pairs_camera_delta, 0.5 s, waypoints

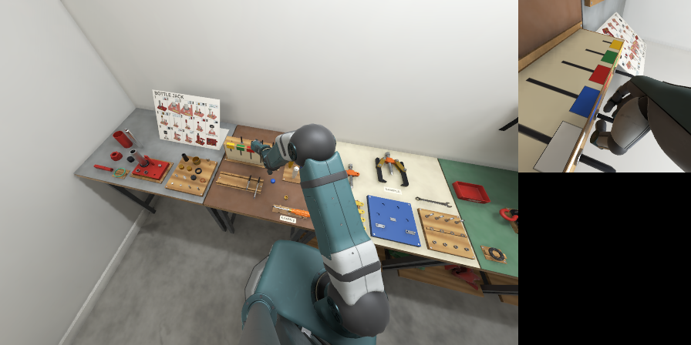R 20 -157 938, 33 -41 85, -91 -37 18, 8, tips 18 30 107, 18 64 108, 7 43 73. Base. Head 25 58. Camera 859, 0 -54 -84

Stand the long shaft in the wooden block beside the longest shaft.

position x=-22 y=+31 z=-35 rotation rx=-4.7 ry=-0.9 rz=-2.8 grip=+1 thumb thumb_x=+0 thumb_y=+0 thumb_z=+0 middle middle_x=-1 middle_y=+0 middle_z=+2 | base forward=+0 left=+0 turn_left=+0.0 | head pan=-0.2 tilt=-0.1
